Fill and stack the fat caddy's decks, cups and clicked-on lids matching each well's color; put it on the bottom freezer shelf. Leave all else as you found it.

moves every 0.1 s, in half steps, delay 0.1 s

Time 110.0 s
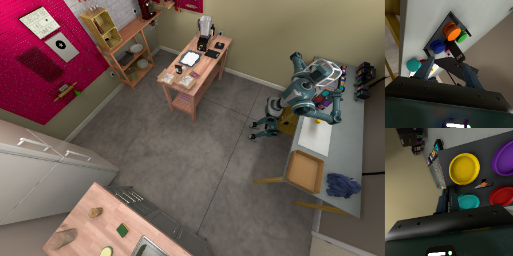C565 R904818503557552563465585461005e842798401 L881839528548557433573432495069e805780614

R481504459485498513500 L503500510530520493500
R474522441479498515500 L502500512532522494500
R467534423476498518500 L502498512530524496500
R461540407474498522500 L503498510527526495500
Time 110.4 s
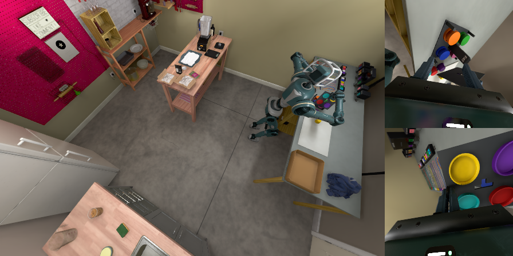C565 R900820493551564557459577451005e840792395 L882839530541569441567433468069e807781614

R457542403472496523500e472474445 L503498510527526495500
R455540402472496523500e470478449 L502498512529526497500
R456540401471498522500 L502498512529526497500
R455542400471498522500 L503498513529526497500
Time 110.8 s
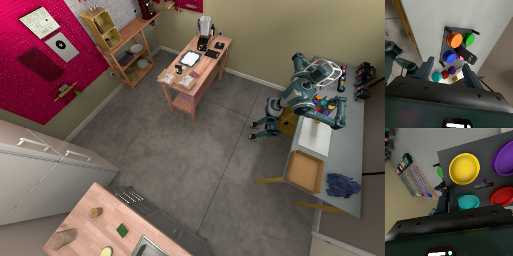C565 R890828472538581544449558437005e834788384 L882838533532580449557441443069e812782613

R455542400470496523500 L503498513529526497500
R455540400471496524500 L503498513526526499500
R455538400471498524500 L502498512524528501500
R456538398470498523500 L502498512524530501500
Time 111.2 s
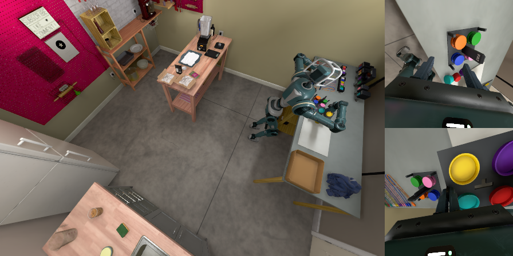C565 R880837451523594527443535426005e828786375 L883838535524589460543454423069e818784612

R457536403471498522500 L502496512524530501500
R461534413472498523500 L504496515524530501500
R467530426472498523500 L503496513523530502500
R473528437477498516500 L503496513523530502500
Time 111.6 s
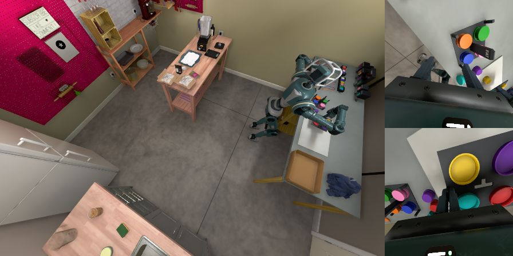C565 R871844432506599508441510420005e822785370 L883837538516595472524469408069e825786611

R474532441486498509500 L503496513521532503500
R475536442 L503496513521532506500
R476540444 L502496512521532506500
R478540448498500501500e463508471 L503496513519532505500
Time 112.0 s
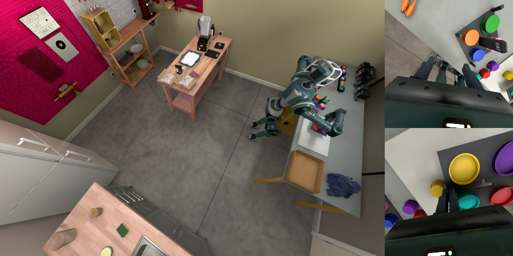C565 R866851420501600500441501419005e817787366 L884836541507599485503484401069e832788608

R479542453 L503494513518532506500
R483536462 L503494513518530506500
R488528471 L503496510515528506500
R493514482 L504498507511516504500
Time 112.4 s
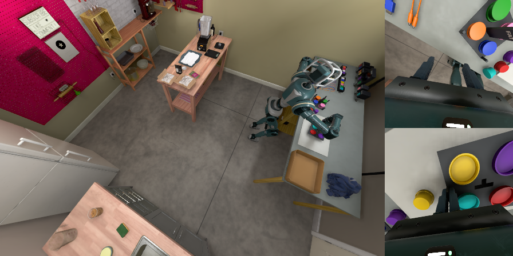C565 R862859411500600500441500419005e810789360 L885835543501600497480497402069e839791605

hold
hold
hold
R500510500
R500520500
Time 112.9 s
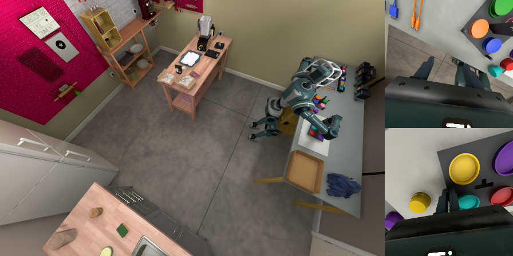C565 R861861409500600500441500419005e808790359 L885835544500600500476500403069e841791603

R500524500
R501520502500500500515
R500514500
hold
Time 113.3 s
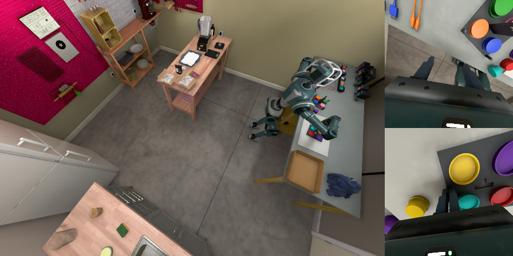C565 R861865409500600500441500419006e808792360 L885835544500600500476500403069e841791603

R500500500
R500498500
R500480500
R500458500
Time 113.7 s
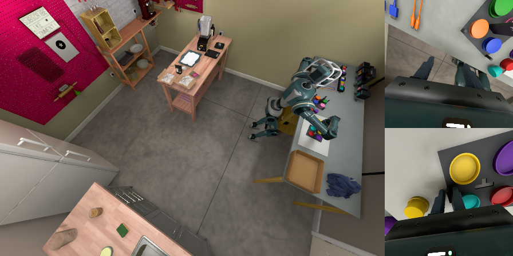C565 R861866409500600500441500419020e809793360 L885835544500600500476500403069e841791603

R500434503499504498500
R501424507495510497540
R499438527492514494540
R497464549491514492540
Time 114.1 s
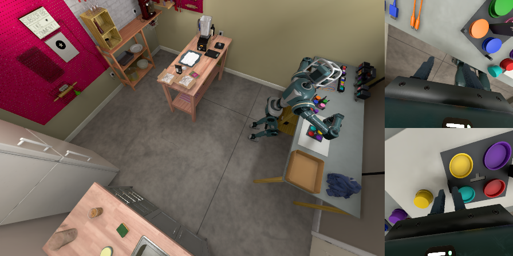C565 R861853410501600498438500421025e808788359 L885835544500600500476500403069e841791603

R496486574492514494540e554482536
R495498588492514494500
R493504597491516492500
R491508599491516492500
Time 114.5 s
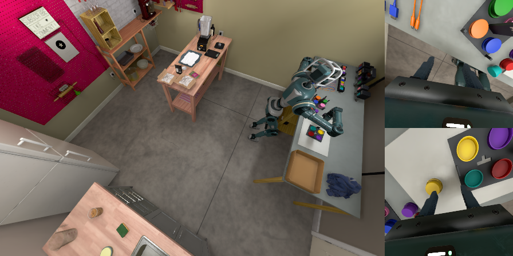C565 R861848424506599491431498428061e818784366 L885835544500600500476500403069e841790603

R493506597491516492500
R495506596491516492500
R495504596491516492500
R493504597491516492500e556498604
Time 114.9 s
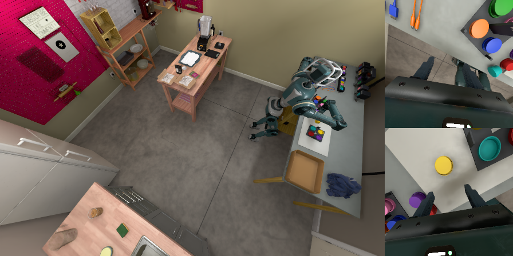C565 R860850445510598483422497437074e834785383 L885835544500600500476500403069e841790603

R493504597491514492500e548498606
R493504597491514492500e539504611
R493504597492516491500e529506612
R493504597492516491500 Le500496503
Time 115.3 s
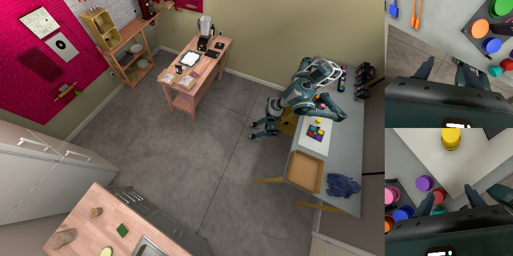C565 R858851465513596474416497446074e844785406 L885835544500600500476500403069e841791603

R493504595492514494500
R494502589492514494500
R495504569495510494500
R497502547496506495500
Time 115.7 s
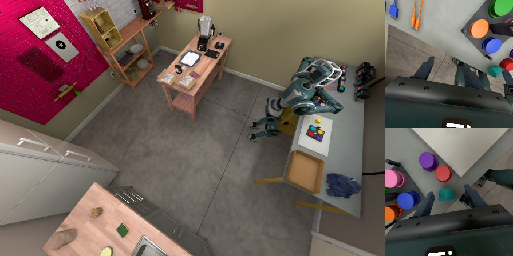C565 R857851485515593467410499456074e847786431 L885835544500600500476500403069e841790603

R498502523
hold
hold
hold
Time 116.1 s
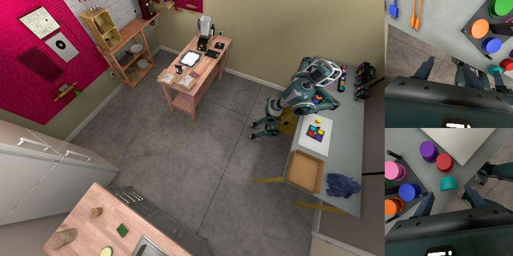C565 R857852492516592464409500459074e846787438 L885835544500600500476500403069e841790603

R500500500500502500500
R503508497
R506526492499500498500
R508538488
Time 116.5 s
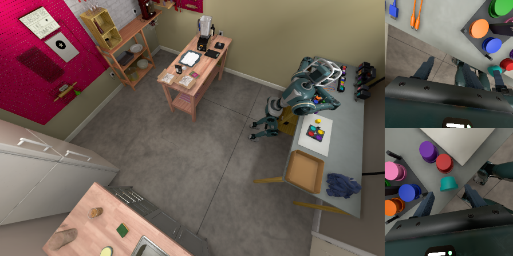C565 R857852492515592464409500460074e846787438 L885835544500600500476500403069e841790603

R505542491
R503540495
R502536499
R502524499
